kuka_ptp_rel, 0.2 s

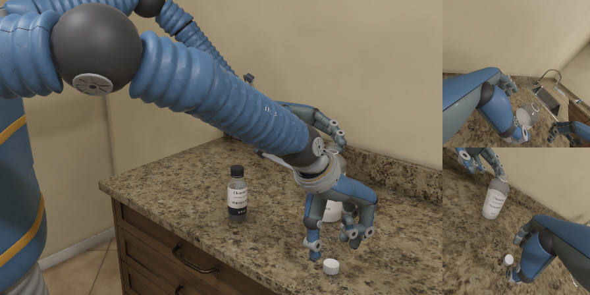R joints 100 9 44 63 -69 -20 17, 876 -31 76, 0 0 -100, 85 53 0, 81, tips 27 21 198, 42 128 200, 11 128 199, -18 65 106. L joints 105 33 18 74 95 -38 -79, 897 299 182, 26 -88 -41, -96 -28 0, 122, tips 27 0 198, 42 -148 199, 11 -149 199, -18 -65 106. Torso joints 432. Camera 629 -887 649, 0 93 -37, 100 0 -2

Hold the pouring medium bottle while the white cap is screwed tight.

R: PTP_REL {A1 -0.67, A2 -0.28, A3 -0.30, A4 -0.46, A5 -0.07, A6 0.52, A7 0.05}
R: GRIP(63.7)
R: SET_thumb({thumb_x -0.2, thumb_y 11.4, thumb_z 0.0})
R: SET_index({index_x 0.0, index_y -11.2, index_z 0.0})
R: SET_middle({middle_x 0.0, middle_y -11.0, middle_z 0.0})
L: PTP_REL {A1 -0.96, A2 -0.80, A3 0.81, A4 -0.61, A5 0.94, A6 0.40, A7 -0.68}
L: GRIP(105.7)
L: SET_thumb({thumb_x 0.0, thumb_y -9.9, thumb_z 0.0})
L: SET_index({index_x 0.0, index_y 12.2, index_z 0.0})
L: SET_middle({middle_x 0.0, middle_y 11.2, middle_z 0.0})
